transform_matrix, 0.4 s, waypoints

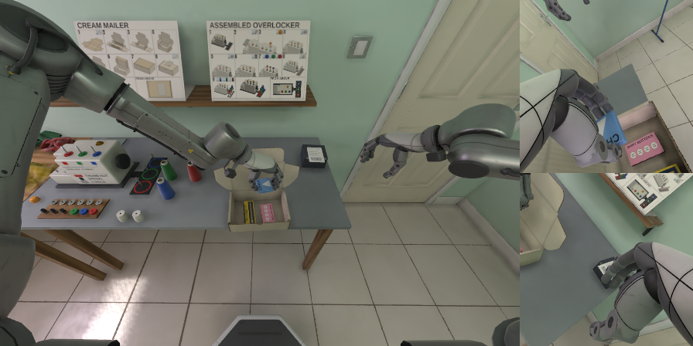R 548 -361 1053, 6 4 -100, 88 47 7, 60, tips 12 13 134, 25 89 135, 7 89 136, -11 90 131. L 542 -19 960, 0 -3 -100, -20 98 -3, 47, tips 13 -19 134, 25 -82 136, 7 -82 136, -11 -81 131. Base. Head 0 46. Camera 137 -2 1449, 69 0 -72, 0 -100 0
right matrix: -0.468 0.882 0.056 0.548 0.884 0.467 0.037 -0.361 0.006 0.067 -0.998 1.053; gripper: 0.060; thumb: 0.012 0.013 0.134; index: 0.025 0.089 0.135; middle: 0.007 0.089 0.136; ring: -0.011 0.090 0.131
left matrix: -0.981 -0.196 0.002 0.542 -0.196 0.980 -0.030 -0.019 0.004 -0.029 -1.000 0.960; gripper: 0.047; thumb: 0.013 -0.019 0.134; index: 0.025 -0.082 0.136; middle: 0.007 -0.082 0.136; ring: -0.011 -0.081 0.131
base: 0.000 0.000 0.000
head: 0.002 0.801

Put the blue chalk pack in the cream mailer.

right matrix: -0.468 0.882 0.057 0.547 0.884 0.467 0.037 -0.361 0.005 0.068 -0.998 1.054; gripper: 0.061; thumb: 0.013 0.013 0.134; middle: 0.006 0.090 0.136
left matrix: -0.983 -0.185 0.007 0.537 -0.185 0.982 -0.035 -0.029 0.000 -0.036 -0.999 0.857; gripper: 0.033; thumb: 0.014 -0.036 0.131; index: 0.025 -0.073 0.134; middle: 0.007 -0.077 0.134; ring: -0.011 -0.080 0.131
base: -0.001 0.000 0.000
